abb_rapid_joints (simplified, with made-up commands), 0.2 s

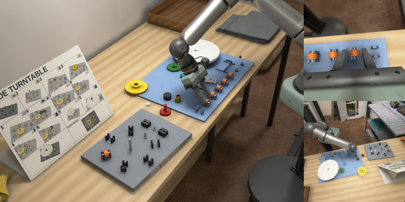R joints 69 59 58 97 -23 74 58, 451 -171 46, -26 51 -82, 89 45 0, 36. Torso joints 465. Base. Camera 1254 827 1003, -39 -69 -61, -87 50 -1
MoveAbsJ [69.4,58.5,57.7,96.8,-22.8,74.3,58.0], v10, fine, tool0;
g_MoveTo 36.2;
Set_torso [465.3];
Set_base [0.0,0.0,0.0];

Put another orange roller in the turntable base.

MoveAbsJ [69.0,59.4,56.8,96.9,-23.3,73.3,57.7], v60, fine, tool0;
Set_base [-0.1,0.0,0.0];
